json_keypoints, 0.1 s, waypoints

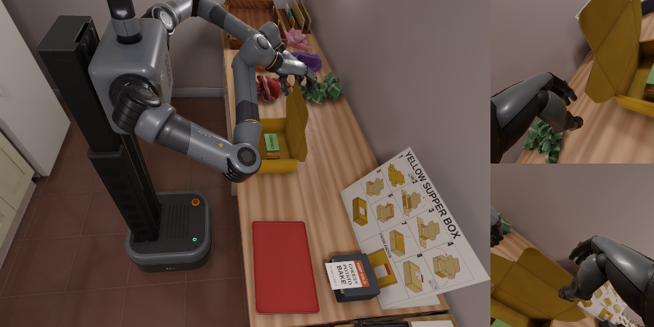R 565 17 1148, 33 -4 -94, 94 4 33, 62, tips 17 7 124, 27 86 125, 6 86 125, -16 86 121. L 602 237 1011, 13 -6 -99, -84 53 -14, 36, tips 17 -21 124, 26 -73 125, 6 -73 125, -15 -74 121. Base. Camera 278 -780 1743, 10 62 -78, 99 -9 6
{"right": {"points": [525.8, 21.5, 1261.6, 526.1, 15.7, 1134.9, 603.9, 18.8, 1161.7], "thumb": [16.7, 7.0, 123.6], "index": [27.1, 85.7, 124.6], "middle": [5.6, 86.1, 124.6], "ring": [-16.1, 85.8, 120.9]}, "left": {"points": [586.7, 244.2, 1129.4, 578.9, 251.5, 1006.6, 625.5, 222.3, 1014.5], "thumb": [16.8, -20.6, 124.0], "index": [25.9, -72.7, 124.7], "middle": [5.6, -72.6, 124.5], "ring": [-15.0, -73.5, 121.0]}, "base": [0.0, 0.0, 0.000]}

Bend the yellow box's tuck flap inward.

{"right": {"points": [537.0, 22.3, 1256.7, 544.9, 23.0, 1130.1, 621.0, 24.5, 1161.6], "thumb": [16.8, 6.3, 123.6], "index": [27.6, 85.1, 124.6], "middle": [5.6, 85.8, 124.6], "ring": [-16.5, 85.9, 120.9]}, "left": {"points": [596.4, 243.4, 1139.8, 575.9, 239.2, 1018.3, 626.3, 215.0, 1023.6], "thumb": [16.7, -21.0, 123.4], "index": [26.0, -71.9, 124.7], "middle": [5.6, -72.9, 124.6], "ring": [-15.3, -73.8, 121.0]}, "base": [0.7, 0.0, 0.000]}
